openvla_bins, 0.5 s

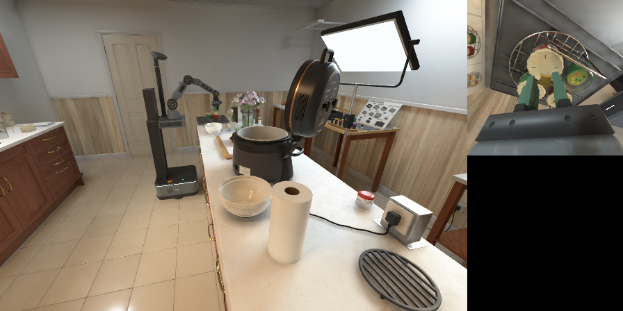R -208 -554 2347, 1 92 40, -63 31 -71, 26. Base. Camera 545, -1 -92 -40

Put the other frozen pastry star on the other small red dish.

128 134 131 128 130 129 66 128 128 128
